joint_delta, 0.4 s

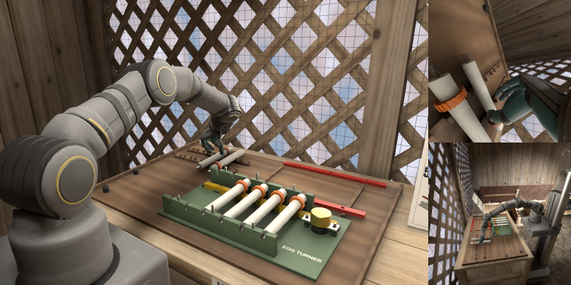R joints -14 64 -11 55 -115 -47 51, 668 185 912, 47 1 -88, -1 100 0, 30, tips 12 18 104, 18 61 105, 3 61 105. Torso joints 594. Base. Camera -118 -438 1300, 74 59 -34, 61 -79 -4

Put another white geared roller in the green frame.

R503521506497511514482489t500505500i500493500m500494500
